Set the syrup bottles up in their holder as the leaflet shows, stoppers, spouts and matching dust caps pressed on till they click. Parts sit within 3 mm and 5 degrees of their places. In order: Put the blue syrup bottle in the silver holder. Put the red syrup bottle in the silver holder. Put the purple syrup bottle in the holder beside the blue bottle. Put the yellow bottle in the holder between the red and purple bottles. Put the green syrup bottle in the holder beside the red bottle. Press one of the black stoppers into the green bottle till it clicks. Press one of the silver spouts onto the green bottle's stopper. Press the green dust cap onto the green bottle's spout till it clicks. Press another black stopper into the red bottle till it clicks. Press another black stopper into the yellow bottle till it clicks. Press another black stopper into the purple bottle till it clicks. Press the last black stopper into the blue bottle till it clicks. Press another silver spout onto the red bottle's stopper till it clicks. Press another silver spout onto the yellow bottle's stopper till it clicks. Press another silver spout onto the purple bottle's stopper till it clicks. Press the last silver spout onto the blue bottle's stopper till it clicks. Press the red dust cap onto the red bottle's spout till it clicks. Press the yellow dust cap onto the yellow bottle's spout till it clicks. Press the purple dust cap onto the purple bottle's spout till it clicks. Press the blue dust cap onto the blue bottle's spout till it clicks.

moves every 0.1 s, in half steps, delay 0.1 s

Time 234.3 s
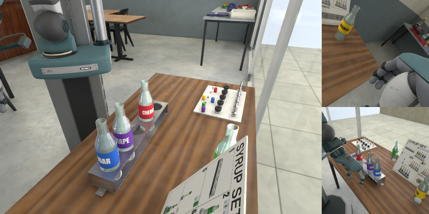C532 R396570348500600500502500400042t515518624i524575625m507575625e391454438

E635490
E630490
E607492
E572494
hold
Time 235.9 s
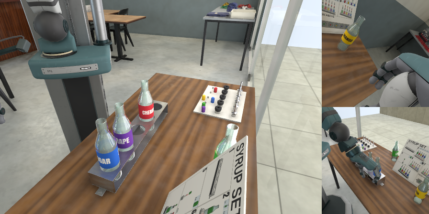C532 R407568333500600500511500401042t515518624i524575625m507575625e393456428

R570492406499488498500
R571492408499490498500
R571492408499490498500
R570492409497490499500
R570492409497492499500
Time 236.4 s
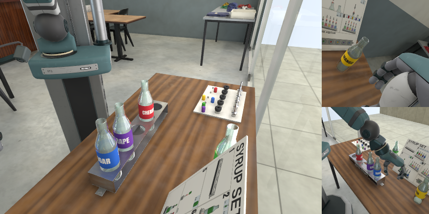C532 R424566309500600501520501402042t515518624i524575625m507575625e399464410

R568492407499492498500
R568492407499492498500
R568494407497492499500
R570496409497494499500
R566500411499494498500
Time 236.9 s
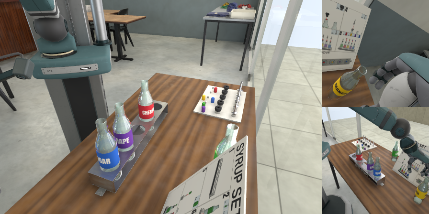C532 R441565285499600501527501404042t515518624i524575625m507575625e407479393

R553506427
R538510449497498499500
R520506472497498499500
hold
hold
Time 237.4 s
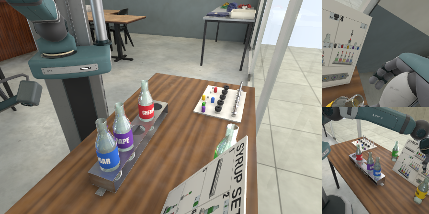C532 R451566271500600501530501405042t515518624i524575625m507575625e413499381

R500500500
hold
R500504500t500503500i500497500m500497500
R499520503t501508499
R498540504t500503500i500497500
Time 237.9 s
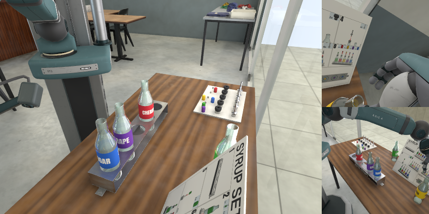C532 R452567271500600500530500405040t515519624i524574625m507574625e413499380

R498558504t501509499i499495499m500496499
R498562501t500498501i500501500m499500500
R498550501t500507499i500496499m500496499
R500534500t499496501i501502501m500501501
R500518500
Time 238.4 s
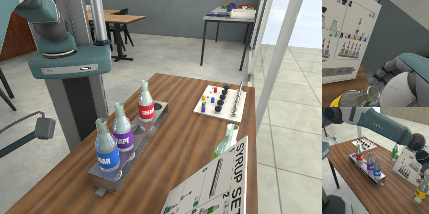C532 R451580272500600500530500405029t516526624i524570625m506570624e414502379

Rt500495501i500502501
hold
Rt500499500
Rt500506500i500494500m500495500
R500500500
Rt500506500i500494500m500495500
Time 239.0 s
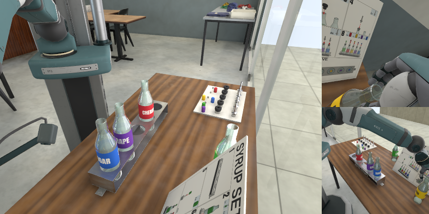C532 R451581272500600500530500405030t515524625i524569626m507569625e414503379

Rt500505500i500494500m500495500
Rt500501500i500499500m500499500
Rt501514496i499493498m500494498
Rt503527490i498487495m499489495
R500494500t503530488i498485495m499487494
R500484500t503528489i498485495m499487494
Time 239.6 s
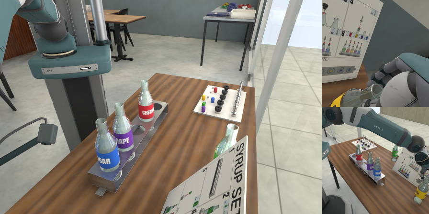C532 R451581272500600500530500405020t515530624i524564625m506565625e414503379

R501466502t502525491m500487495
R502450503t502524491i497486495m500488495
R505430508t502522492i497487496m500489496
R508414512500498500500t502521493i497488496m499490496
R515402519500496500500t502519494i498489497m499491497
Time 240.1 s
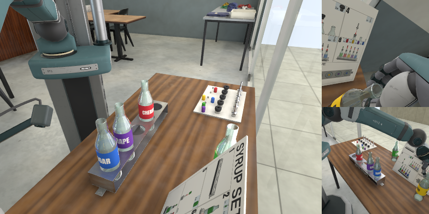C532 R452572272500600500530500405019t515530624i524564625m507564625e413499381

R522400526500496500500t502518494
R530404538500494500500m500492497
R536410548500492500500t501517495i498490497
R546424559500490500500t501516495
R555438566500488500500
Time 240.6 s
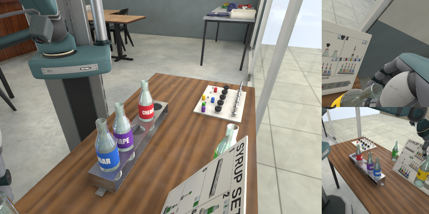C532 R458548280500600500535500406019t516530624i524564626m506564625e414486389

R561456575503488501500i499490497m500493497
R564468580503486501500t500516495
R568480585500484500500
R570490588500484500500
R571496590500482500500
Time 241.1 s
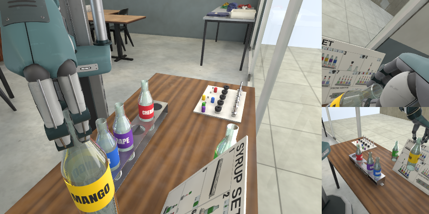C532 R473538299500600500546500411019t515530624i524564626m506564625e417475402

R573502589500482500500
R572504592502482499500
R569506594503482501500
R565508596503482501500
R559510598500482500500
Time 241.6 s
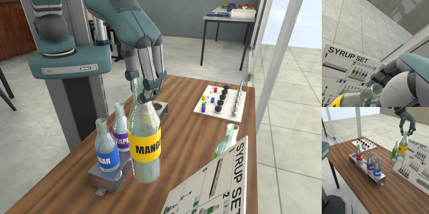C532 R491538322500600500559500420019t515530624i524564626m506564625e419468413

R549514600500482500500
R538516602500484500500
R523520604502484499500
R507526605502486499500
R488530601500488500500
